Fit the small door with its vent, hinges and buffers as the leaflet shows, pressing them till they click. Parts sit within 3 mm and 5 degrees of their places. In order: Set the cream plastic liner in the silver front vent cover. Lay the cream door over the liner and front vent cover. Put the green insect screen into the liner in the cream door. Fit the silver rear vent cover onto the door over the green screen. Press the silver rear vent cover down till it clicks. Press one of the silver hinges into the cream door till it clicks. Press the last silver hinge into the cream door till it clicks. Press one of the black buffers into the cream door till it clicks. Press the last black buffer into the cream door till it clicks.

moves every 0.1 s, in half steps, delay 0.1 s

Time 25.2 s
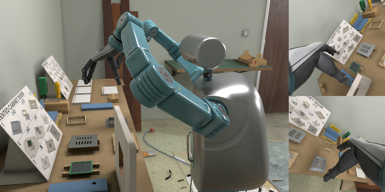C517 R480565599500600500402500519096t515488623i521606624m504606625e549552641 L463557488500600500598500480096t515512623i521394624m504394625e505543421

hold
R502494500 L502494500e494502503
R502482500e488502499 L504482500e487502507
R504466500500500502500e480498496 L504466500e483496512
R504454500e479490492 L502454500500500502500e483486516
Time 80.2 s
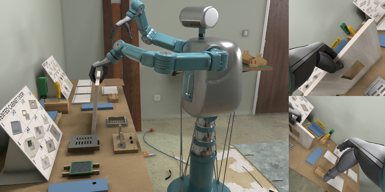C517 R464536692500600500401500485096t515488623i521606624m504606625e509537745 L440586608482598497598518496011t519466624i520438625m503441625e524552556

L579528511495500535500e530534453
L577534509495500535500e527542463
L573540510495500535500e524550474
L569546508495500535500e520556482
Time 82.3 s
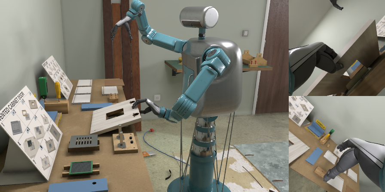C517 R464536692500600500401500485096t515488623i521606624m504606625e509537745 L487628614405529488531594487011t519466624i520439625m503441624e547603553

L504506500498500504500
L504508500500500504500e512514503
L504514500499500506500e518520504
L506520499499500510500e517520509
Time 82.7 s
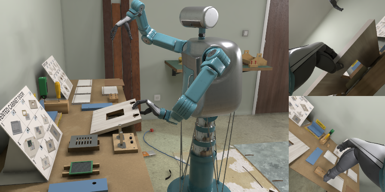C517 R464536692500600500401500485096t515488623i521606624m504606625e509537745 L488630614404527488528595486011t519466624i520439625m503441624e548604554

L506524499499500512500e511520515
L506524499499500512500
L506524499499500512500
L506526501499500510500e516520521
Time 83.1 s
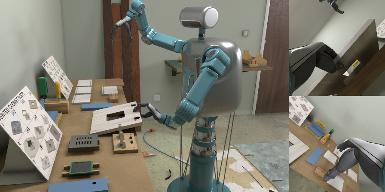C517 R464536692500600500401500485096t515488623i521606624m504606625e509537745 L489634614403519488521597485011t519466624i520439625m503441624e551609556

L506526501499500510500e520524522
L506526501499500512500e518524524
L504526502499500512500e517524529
L504526502499500512500e517522529
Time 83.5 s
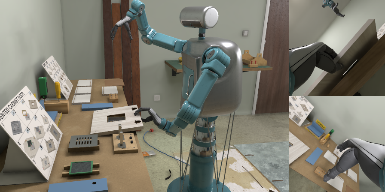C517 R464536692500600500401500485096t515488623i521606624m504606625e509537745 L490640614401510487512598484011t519466624i520439625m503441624e554613561

L504522500499500510500e514518527
L502518500499500510500e512516525
L502514500499500506500e512512517
L502508500498500504500e511510511
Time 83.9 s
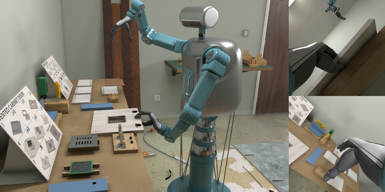C517 R464536692500600500401500485096t515488623i521606624m504606625e509537745 L491644614401502487504598483011t519466624i520439625m503441624e558617567

L502504500
hold
hold
hold
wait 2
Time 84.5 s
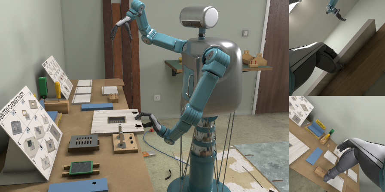C517 R464536692500600500401500485096t515488623i521606624m504606625e509537745 L491646614401500487503598482011t519466624i520439625m503441624e559619569

L500500502
hold
hold
L502500500
hold
L500500500
hold
L498500500
L496500500
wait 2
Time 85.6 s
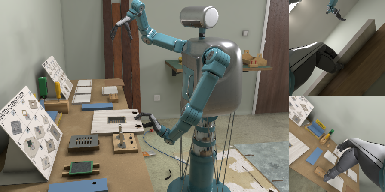C517 R464536692500600500401500485096t515488623i521606624m504606625e509537745 L491646615401500487502598482011t519466624i520439625m503441624e559619569

hold
Lt501485495i500509497m500505498
L498498500t499500500i500501500m500501500
Lt500501500i500499500m500499500
L500498500t500501500i500498500m500498500
L504498500t500501500i500498500m500497500
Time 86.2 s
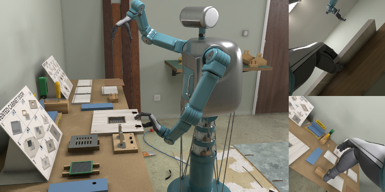C517 R464536692500600500401500485096t515488623i521606624m504606625e509537745 L490645615401500487503598482015t519469624i520437625m503440625e559619569

L512500501t500501500i500497500m500497500e514506495
L524500502t498508499i500492500m500491500e524510494
L534500503t497515499i500487500m501486500e525508488
L539490505501500492500t497517500i500484500m501483501
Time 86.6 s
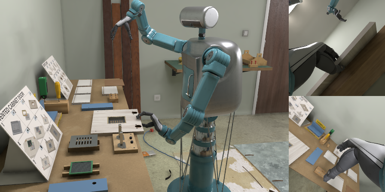C517 R464536692500600500401500485096t515488623i521606624m504606625e509537745 L494645615401500487503598482026t518474624i521431625m503433625e561620568

L535474505503500484500t498517501i500483500m501482501
L522450502503500472500t499516500i500482500m500482500
L508428499504500457500t499517500i501482500m500482500
L492410497507500447500t500517499i500486500m500483500e499454422
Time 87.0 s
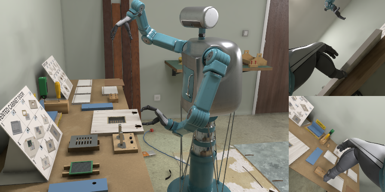C517 R464536692500600500401500485096t515488623i521606624m504606625e509537745 L500639616402517487518597484071t516495625i521409626m504410625e565618559

L478400498509500441500t500513499i500489499m500487500e486452437
L466400497508500437500i500495499e472452454
L459406496508500437500e455454472
L461420485509498441500e445454487
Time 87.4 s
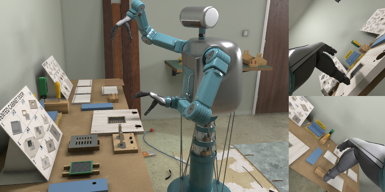C517 R464536692500600500401500485096t515488623i521606624m504606625e509537745 L495620614419557489558581490096t515511623i521395625m504395626e563608546

L467434473509492447500e445456493
L477452448508480457500e463462493
L487468425507468467500e483472489
L497486404506458477500e502480480
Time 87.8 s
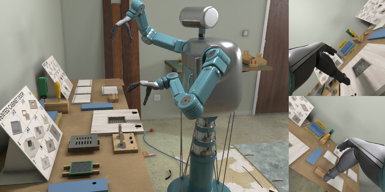C517 R464536692500600500401500485096t515488623i521606624m504606625e509537745 L489608606445582487583556502096t515511623i521395625m504395626e553599543

L502498391507452483500e514484475
L504504383507450485500e521486470
L505504381507448487500e525486470
L505506381509448489500e528484471
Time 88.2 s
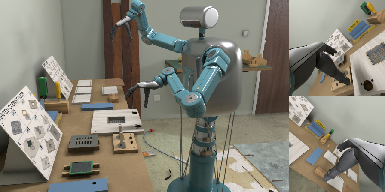C517 R464536692500600500401500485096t515488623i521606624m504606625e509537745 L491608583462589476583544533096t515511623i521395625m504395626e555595538

L504506383509448489500e526482472
L505510381511448489500e525476468
L505510381511450491500e527474469
L505512379511450493500e528478473
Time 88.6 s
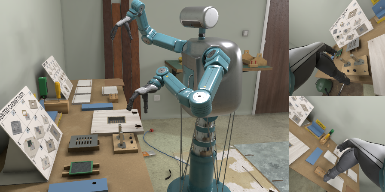C517 R464536692500600500401500485096t515488623i521606624m504606625e509537745 L493610558479594472568534565096t515511623i521395625m504395626e561591531

L505512379511450493500e524482480
L505514379514448495500e520484482
L505514379514448497500e517484486
L505516381514450497500e513486489
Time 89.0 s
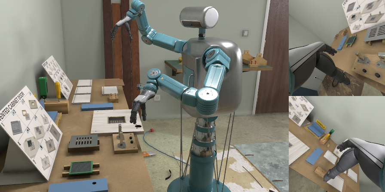C517 R464536692500600500401500485096t515488623i521606624m504606625e509537745 L495613532494597477540524589096t515511623i521395625m504395626e567587526

L507516379514450499500
L507518379514450501500
L507520379514450501500
L507524379514450503500
